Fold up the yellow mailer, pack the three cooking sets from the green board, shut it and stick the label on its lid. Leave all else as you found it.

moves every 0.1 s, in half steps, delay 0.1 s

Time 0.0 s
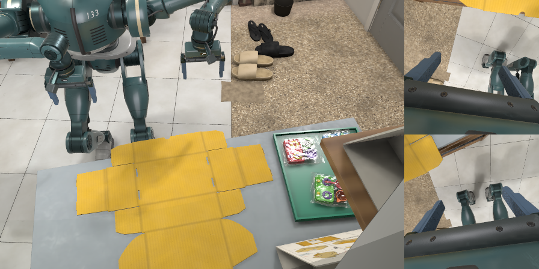C552 R397725459500600500400500492110e325682473 L500725489500600500400500491110e519683560

hold
R500494500 L500494500
R500480500e500482500 L500480500e500480500
R500464500e500464500 L500464500e500464500
R500454500e500454500 L500454500e500456500
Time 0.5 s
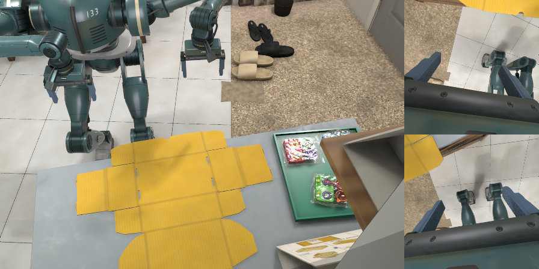C552 R397722459500600500400500492110e325680473 L500722489500600500400500491110e518681560

R500454500e500456500 L500454500e500454500
R500460500e500458500 L500460500e500458500
R500474500e499468498 L500472500e502470499
Le502488499
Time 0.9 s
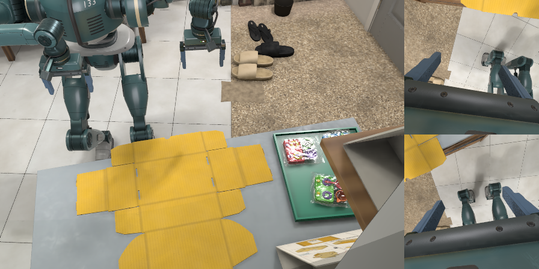C552 R397713459500600500400500492110e325670473 L500713489500600500400500491110e518671560

hold
R500500500
hold
hold
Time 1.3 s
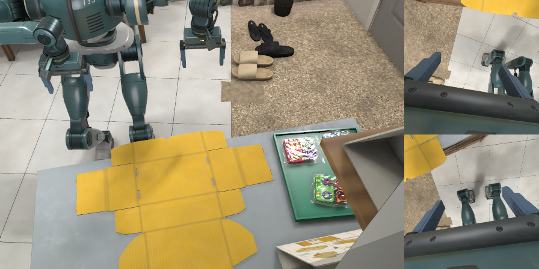C552 R397712459500600500400500492110e325669473 L500712489500600500400500491110e519670560

hold
B502503501
B506508502
B509514504
B512518505
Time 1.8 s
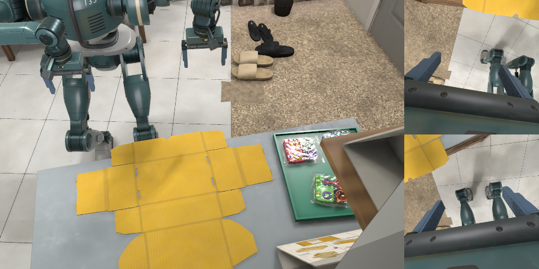C552 R400712458500600500400500492110e327669472 L502712488500600500400500491110e520670560

B515522507
B518526508
B520530509
B522533509
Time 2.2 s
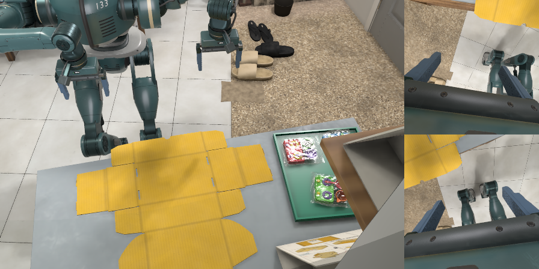C552 R413712452500600500401500490110e338669465 L515712484500600500401500489110e530670557

B523535510
B524536510
B525537511
B525537511
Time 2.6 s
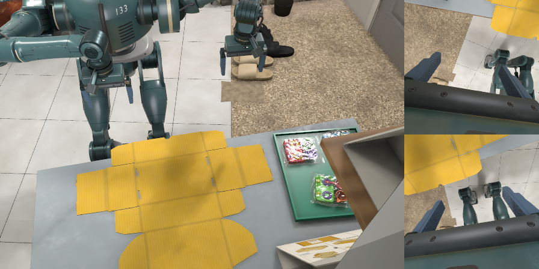C552 R433712444500600500401500487110e357669455 L534712479500600500401500486110e546670553

B524536511
B523535510
B522533510
B521531509
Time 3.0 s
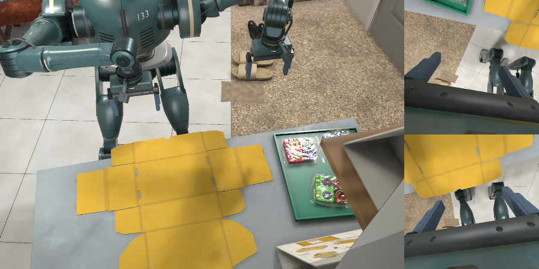C552 R453712437500600500401500484110e378669445 L553712475500600500402500483110e563670549

B519528508
B516524507
B513520506
B510515504
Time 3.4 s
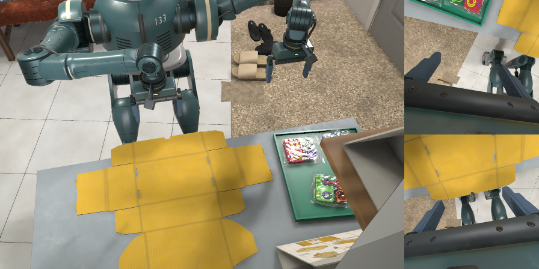C552 R469712432500600500402500481110e394669438 L567712472500600500402499480110e577670546

B507510503
B504505502
hold
hold
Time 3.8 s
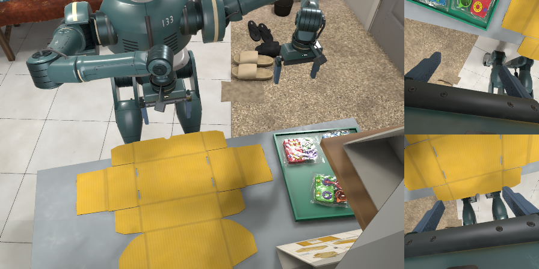C552 R474712430500600500402500480110e400669435 L572712471500600500402499479110e582670545

hold
hold
hold
R491514487 L525536505
R483530471 L547572510e511550517
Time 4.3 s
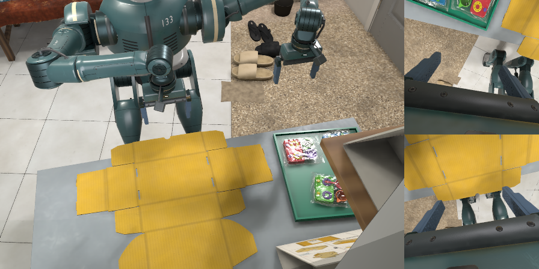C552 R474712430500600500402500480110e400669435 L572712472500600500402500479110e582670545

R482538464 L556588509e502526521
R480536465501500497500 L556584512e496502522
R479534468 L551586508
R478536466500500500497 L543590496
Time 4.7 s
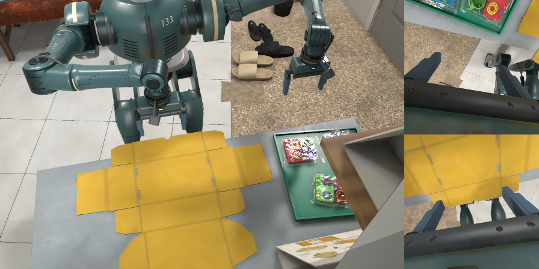C552 R470718424500600500402500480110e396673433 L581727473499600500402499480110e583677549

R480534465 L516584474
R480534465499500498497 L485572454498500501500
R481536467 L458546439e513646442
R481536467 L438524431498498501496e498658420
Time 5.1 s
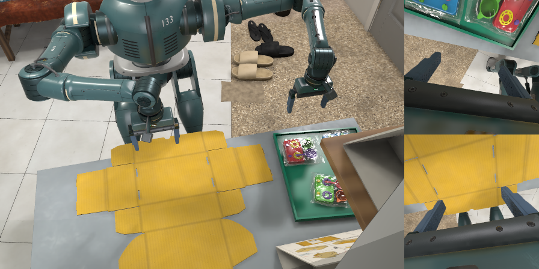C552 R465727416501600500402501480106e392678432 L587747469499600500402499480110e586689544

R483534466 L430510428e486618406
R480534465501500497500 L426504430501500502500e483566405
R478536466501500497497 L424502429e485530413
R478536466 L424502429e485510418
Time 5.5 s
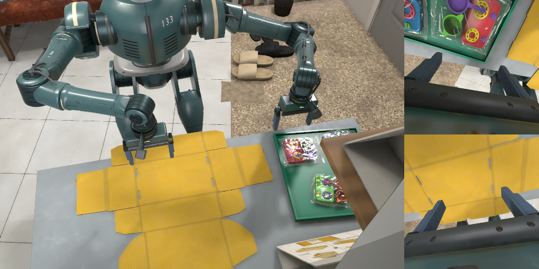C552 R461735409502600501402502480106e389682432 L572751454498600500402498479106e584715526

R481534467 L426504430498500501500e482504421
R481534467 L426504430499500503497e477502420
R481536467499498498500 L426504430499500503500e473498420
R480536465 L426502430e466498421
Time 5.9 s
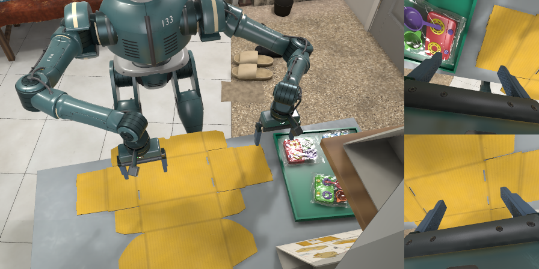C552 R456742401503600501402503480103e387687432 L555751438497600500402497479103e580716507

R480534465 L426502430499500503500e460502422
R481534467500500500497 L424502431
R481536467 L425504428
R480534465499500498500 L425504428498500501497
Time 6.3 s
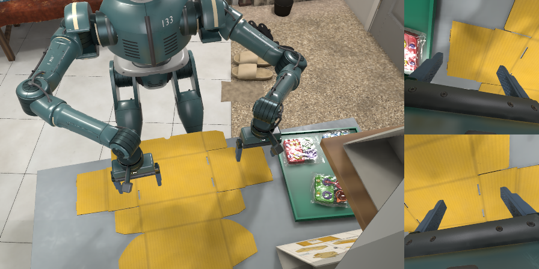C552 R452750394504600501402504479100e386691431 L539752423496600500402496479103e571716490

R480534465 L430512428
R480536465499500498500 L436522427499500503500
R481536467 L454542427
R482532469 L475558434
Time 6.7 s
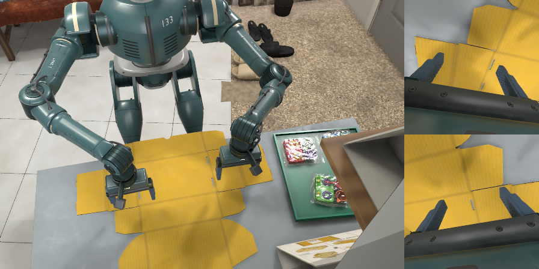C552 R448758386505600501402505479100e386695431 L523754407495600500402495479100e556717474

R490520480 L491542460
hold
L502500499496500500500
hold
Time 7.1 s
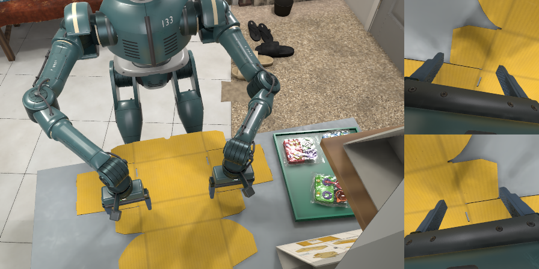C552 R445763382505600501402505479100e388698431 L520762398495600500402495479100e548718468

L502502499500500500500
hold
hold
R491512500502502499500 L497516504
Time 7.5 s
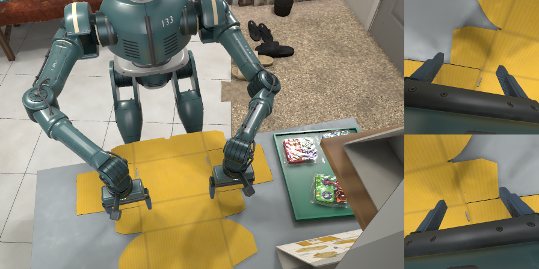C552 R445763382505600501402505479100e387698431 L520762398495600499402495480100e548718469

R483528502 L496530506
R486536503 L498536505500502500500
R495534503 L498532501
R498520501 L500520500
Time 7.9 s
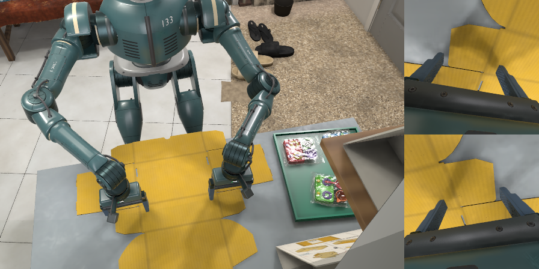C552 R443767383505600502402505480100e386700432 L519767399495600499402495480100e548720470

L500510500
hold
hold
R508508503 L489506501
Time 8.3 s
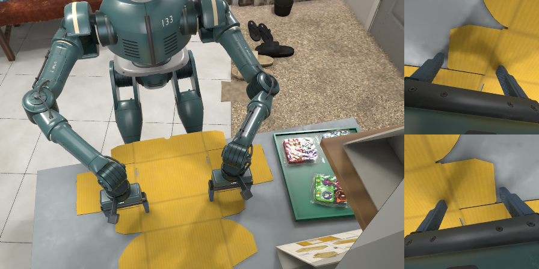C552 R442769383504600501402504480100e386701432 L519769399496600499402496481100e548721470

R517502507 L482502500
R519490506499500503500 L480490501501500497500
R513478504496500511500 L486476498502500490500
R513468503497500515500 L486468498503500487500
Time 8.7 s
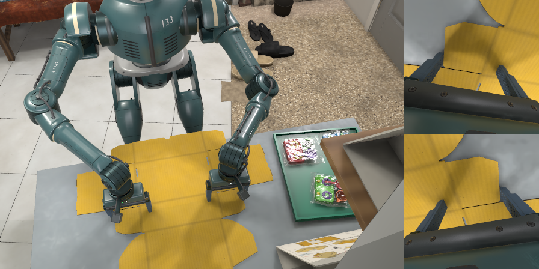C552 R444768383502600501402502480101e388700431 L518769399498600500402498480101e547721469

R516470505497500515500 L483472497503500485500
R521474505496498513500 L479476495503500485500
R523478506497498513500 L475476495502500486500e474474480
R528480506498500514500 L470478495503502487500
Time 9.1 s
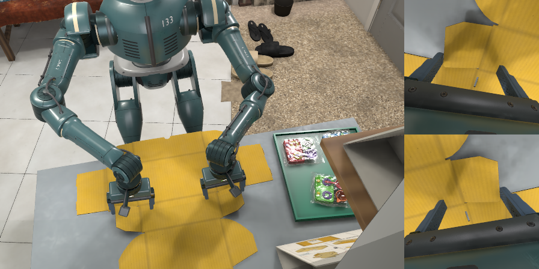C552 R446762384489599498402489481102e394696431 L516762398511599502403511480101e542717465

R530482507497500515500 L468484494503502487500
R532488506497498513500 L468488494503502487500
R528490506498498510500 L470490495504502489500
R503484501501500497500 L496486500499500503500
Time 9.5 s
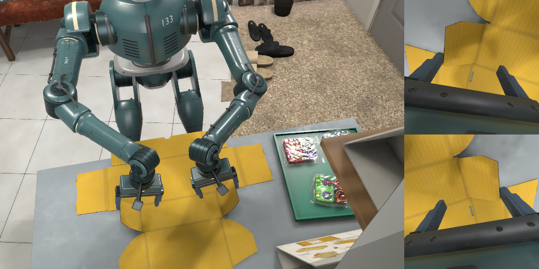C552 R451758385477597495405476481102e404693431 L511758398523597504405524480102e535712461

R475480495504500482500 L525482505497500520500
R461490490506500472500 L540490509494500528500
R465506493507500470500 L535504507493500530500
R470522495506500468500 L530522505494500532500
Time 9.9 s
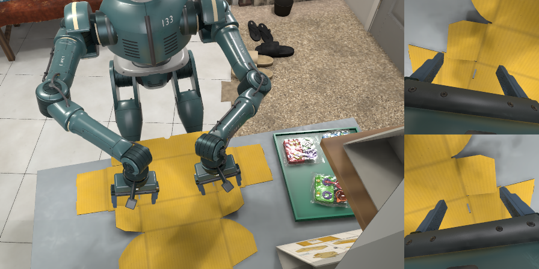C552 R447754384486599497403485480100e396692431 L514755398514599503403515480100e541712463

R477530494506500468500 L524530503494500532500
R485544497507500470500 L515542503493500530500
R495552498506500472500 L505550502494500528500
R500536500504500482500 L500536500497500517500
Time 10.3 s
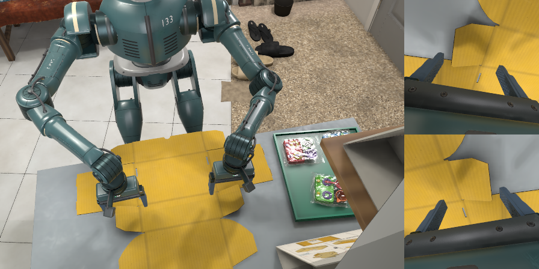C552 R442761383509600502402509480100e383698432 L520761399491600498402490480100e550719471

hold
L500500500
hold
R502500499 L497500499
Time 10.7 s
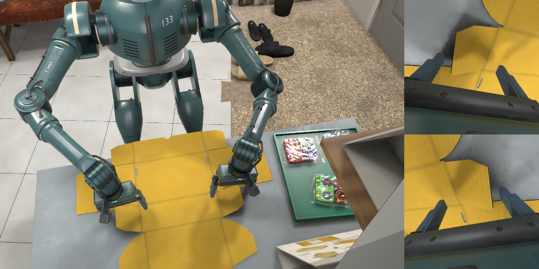C552 R442766383517598504403517481100e380701433 L520766399483598497403483480100e551722473

R516496505 L481498498
R531490509 L466492495
R530482510499500498500 L470484495499500503500
R521474505500500496500 L480476497498500505500
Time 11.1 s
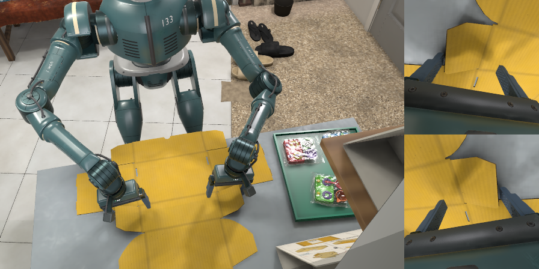C552 R445765384517599504403517481100e382701432 L516765399483599497403483480100e550722471

R523468506502498490500 L478468496498500510500
R529466508504498487485 L470464495497500513485
R529468508504500487500 L470464493498500514500
R530470505503500485474 L472468494498500514475
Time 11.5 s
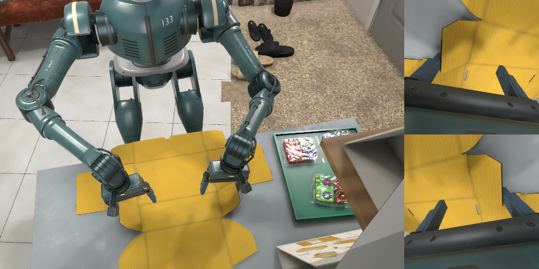C552 R450758385522597505405523480097e382699432 L511758398478597495405477480096e549720470

R530474507503500483500 L472476494497500515500
R530480507504500482477 L468482494496500518478
R532494506504500482500 L468494494496500518500
R534506505504500482480 L467506492496500518479e497512504
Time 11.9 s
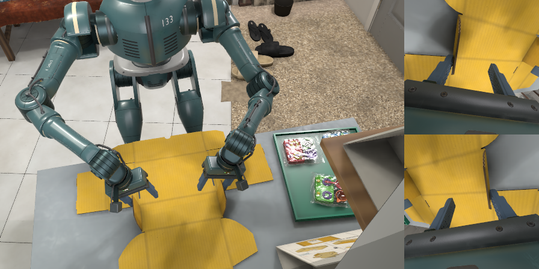C552 R457752386534594507408535481062e382699432 L505753397466594493408466481063e547720469

R533522508503500483500 L467520492497500517500
R533530508503500485493e507520501 L468530494497500515492
R533536508504500489500 L468536494497500513500
R533534508502500490500 L468534494498500510500
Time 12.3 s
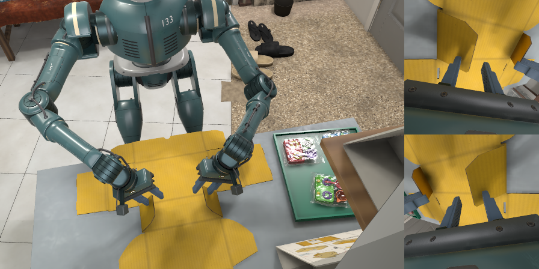C552 R464756388545589509413546482040e384704432 L498756395455589491413454482040e546724470

R523530506 L475530495
R513522503 L487524497
R505514502 L496514500
hold
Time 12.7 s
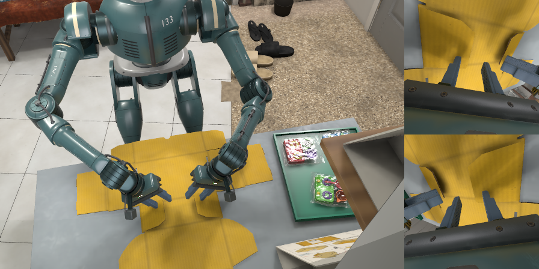C552 R469762389549587510415550483040e386708432 L493763394451587490415450482040e543728470

hold
hold
R499500498
R496496497499500503500 L504496500499500498500
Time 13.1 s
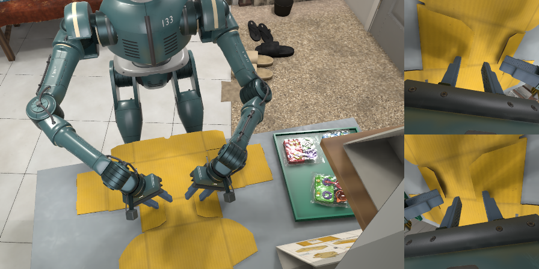C552 R469763389549587510415550483040e387708433 L492763394451587490415450483040e543728470

R479472495497500515500 L521472503502500486500
R460450496494500528511 L539452511506500472511
R445460515492500533500 L545460535508500467500
R435486535493500535517 L545484558508500467524
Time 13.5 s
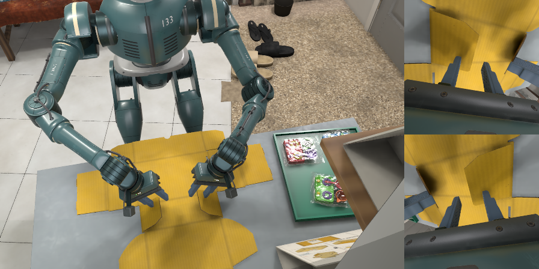C552 R465757388539592508410540482046e386702432 L497758395460591492410460482040e544723469

R422502540495500530500 L552502568508500471500
R412508534497500520514 L566512568505500479534
R404512524498500514500 L576514562503500485500e561500550
R404512518499500512512 L583512557504500489526
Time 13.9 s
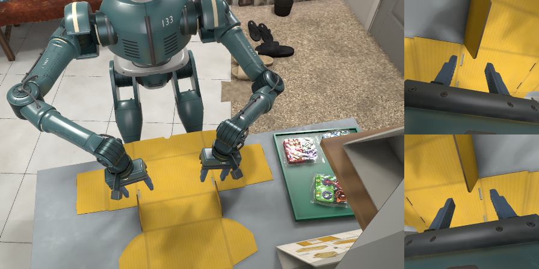C552 R448756396519598503404520480072e375696434 L509757408481598495404480480058e554723475

R402512514499500512500 L585510553504500491500
R402510514498500510512 L585510553504502489518
R402510514498500510500 L584510551504502489500
R403512513498500510507 L582512550503500492507
